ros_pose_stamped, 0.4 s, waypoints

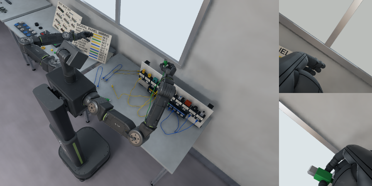R 408 -381 724, 38 93 -5, 91 -38 -16, 5, tips 14 26 90, 15 49 92, 6 38 53, -9 36 47, -18 36 43. L 507 402 386, 55 -79 -26, -82 -57 0, 81, tips 13 10 103, 18 -89 104, 3 -90 105, -11 -90 102, -24 -88 86. Base. Camera -277 -697 1390, 51 32 -79, 66 -74 13
right_pose: {position: {x: 0.4080, y: -0.3811, z: 0.7244}, orientation: {x: -0.633, y: -0.355, z: -0.538, w: 0.429}}
right_gripper: {position: 0.0048}
right_thumb: {thumb_x: 0.0142, thumb_y: 0.0259, thumb_z: 0.0902}
right_index: {index_x: 0.0152, index_y: 0.0486, index_z: 0.0921}
right_middle: {middle_x: 0.0056, middle_y: 0.0381, middle_z: 0.0526}
right_ring: {ring_x: -0.0088, ring_y: 0.0358, ring_z: 0.0469}
right_little: {little_x: -0.0184, little_y: 0.0356, little_z: 0.0427}
left_pose: {position: {x: 0.5070, y: 0.4018, z: 0.3858}, orientation: {x: 0.704, y: -0.367, z: 0.539, w: 0.282}}
left_gripper: {position: 0.0806}
left_thumb: {thumb_x: 0.0126, thumb_y: 0.0104, thumb_z: 0.1033}
left_index: {index_x: 0.0177, index_y: -0.0891, index_z: 0.1042}
left_middle: {middle_x: 0.0033, middle_y: -0.0896, middle_z: 0.1052}
left_ring: {ring_x: -0.0105, ring_y: -0.0901, ring_z: 0.1021}
left_little: {little_x: -0.0237, little_y: -0.0879, little_z: 0.0857}
base: {forward: 0.0000, left: 0.0000, turn_left: 0.000}

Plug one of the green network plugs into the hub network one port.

right_pose: {position: {x: 0.4080, y: -0.3809, z: 0.7244}, orientation: {x: -0.633, y: -0.355, z: -0.538, w: 0.429}}
right_gripper: {position: 0.0000}
right_thumb: {thumb_x: 0.0149, thumb_y: 0.0327, thumb_z: 0.0874}
right_index: {index_x: 0.0163, index_y: 0.0424, index_z: 0.0890}
right_middle: {middle_x: 0.0057, middle_y: 0.0376, middle_z: 0.0531}
right_ring: {ring_x: -0.0090, ring_y: 0.0359, ring_z: 0.0466}
right_little: {little_x: -0.0179, little_y: 0.0352, little_z: 0.0428}
left_pose: {position: {x: 0.5072, y: 0.4025, z: 0.3855}, orientation: {x: 0.704, y: -0.369, z: 0.536, w: 0.285}}
base: {forward: 0.0000, left: -0.0001, turn_left: 0.000}
